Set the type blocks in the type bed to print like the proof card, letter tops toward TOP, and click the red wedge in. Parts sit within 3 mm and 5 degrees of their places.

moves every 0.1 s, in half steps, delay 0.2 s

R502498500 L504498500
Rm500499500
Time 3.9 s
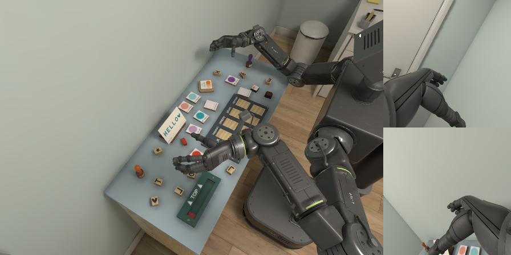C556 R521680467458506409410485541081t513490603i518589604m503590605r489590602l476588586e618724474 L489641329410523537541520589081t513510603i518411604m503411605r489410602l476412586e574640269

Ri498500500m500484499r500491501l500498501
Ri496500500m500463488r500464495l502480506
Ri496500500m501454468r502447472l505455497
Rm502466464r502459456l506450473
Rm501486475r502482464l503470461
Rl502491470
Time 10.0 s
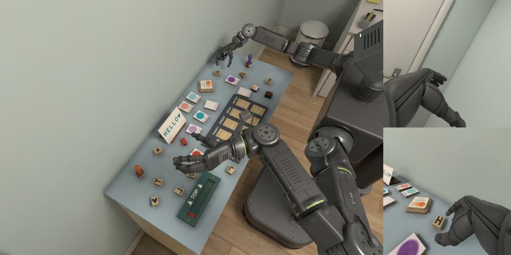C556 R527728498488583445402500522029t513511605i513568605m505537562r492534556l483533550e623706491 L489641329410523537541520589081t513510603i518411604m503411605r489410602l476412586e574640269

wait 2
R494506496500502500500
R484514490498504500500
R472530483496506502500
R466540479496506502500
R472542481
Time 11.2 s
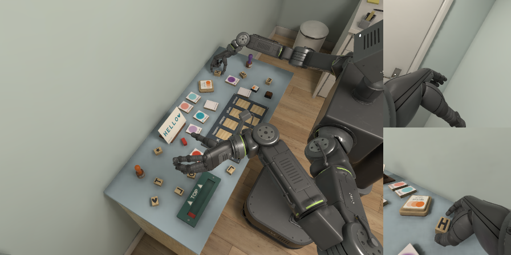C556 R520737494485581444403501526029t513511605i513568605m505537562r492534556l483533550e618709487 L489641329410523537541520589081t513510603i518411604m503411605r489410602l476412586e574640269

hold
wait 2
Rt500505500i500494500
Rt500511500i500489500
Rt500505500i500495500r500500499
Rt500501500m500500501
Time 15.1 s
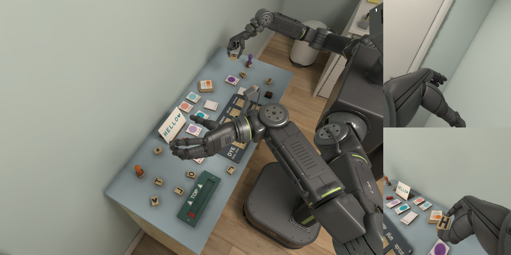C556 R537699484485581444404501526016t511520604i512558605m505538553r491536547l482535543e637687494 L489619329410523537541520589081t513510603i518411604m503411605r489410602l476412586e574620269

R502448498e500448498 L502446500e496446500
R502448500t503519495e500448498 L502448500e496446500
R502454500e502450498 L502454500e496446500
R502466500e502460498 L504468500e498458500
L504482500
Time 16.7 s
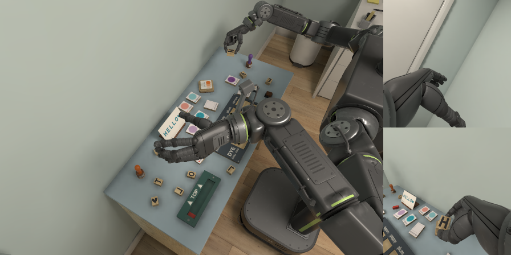C556 R530687472485581444404500526016t512520604i512558605m505538553r491536547l482535543e630673481 L482606317410523536541521589081t513510603i518411604m503411605r489410602l476412586e567605256

B498561500
B498558500
B499552500
B499544500
B499535500
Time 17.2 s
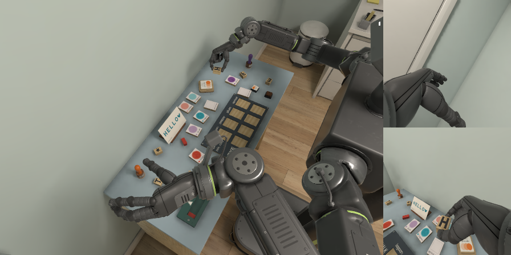C556 R514686444485582444404501526016t512520604i512558605m505538553r491536547l482535543e615673454 L466607289410523537541520589081t513510603i518411604m503411605r489410602l476412586e551605229

L506496508 B499523500
B500510500
hold
hold
hold
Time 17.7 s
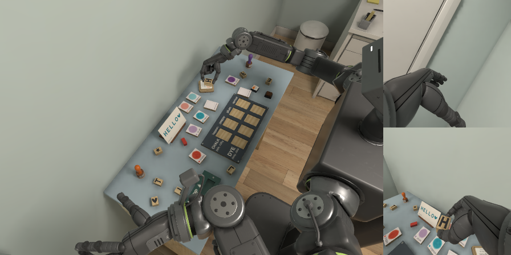C556 R506686430485582444404501526016t512520604i512558605m505538553r491536547l482535543e607673440 L457607275410523537541520589081t513510603i518411604m503411605r489410602l476412586e543605216

hold
hold
hold
hold
hold
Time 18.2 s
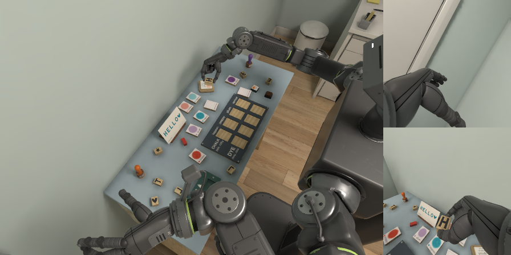C556 R507686431485582444404500526016t512520604i512558605m505538553r491536547l482535543e607673441 L458606276410523537541520589081t513510603i518411604m503411605r489410602l476412586e543605216

R504506484500502502500
R503512464
R505524430502504504500
R504534404502508504500
R506546376502510506500
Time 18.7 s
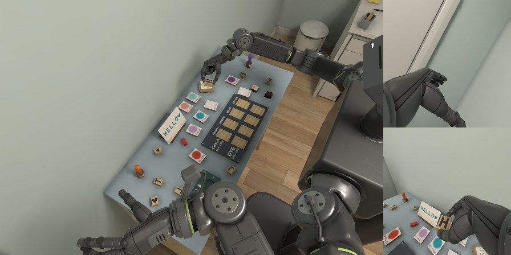C556 R507687429484582444404500527016t512520604i512558605m505538553r491536547l482535543e608674440 L458606276410523537541520589081t513510603i518411604m503411605r489410602l476412586e543605216

R507554358502510508500
R507558346502510510500
R507560340502512510500
R507560338502512510500
R507562340502512510500
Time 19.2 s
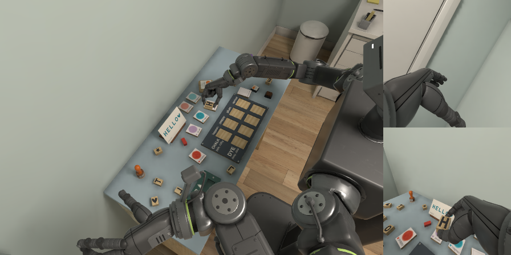C556 R507697404478582448406495533016t512520604i512558605m505538553r491536547l482535543e610683434 L458606276410523537541520589081t513510603i518411604m503411605r489410602l476412586e543605216

R507564340502512510500
R507566342502512510500
R507568344504514510500
R507570350504512510500
R507568364504512508500
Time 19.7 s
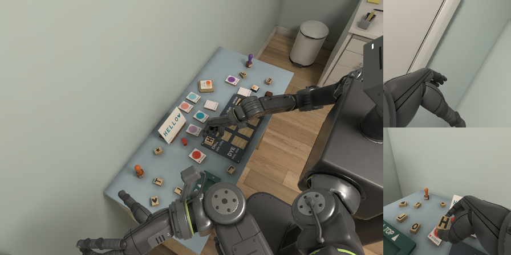C556 R507711371468581451410489541016t512520604i512558605m505538553r491536547l482535543e609701413 L458606276410523537541520589081t513510603i518411604m503411605r489410602l476412586e543605216

R508564384504510506500e514530388
R506554416
R505544448502504504500
R503528474
R502516490
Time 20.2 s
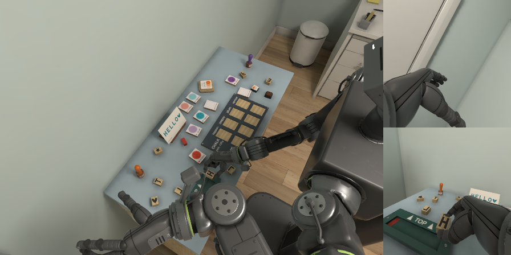C556 R508726343460581457414483548016t512520604i512558605m505538553r491536547l482535543e611711385 L458606276410523537541520589081t513510603i518411604m503411605r489410602l476412586e543605216

hold
hold
hold
hold
hold
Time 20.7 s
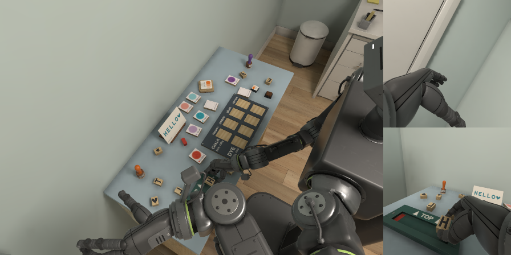C556 R507729340459580457414482548016t512520604i512558605m505538553r491536547l482535543e612711384 L458606276410523537541520589081t513510603i518411604m503411605r489410602l476412586e543605216

hold
hold
R504500502
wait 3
R504504504
R504510506498502500500
R504518506
R504520504
R502520502
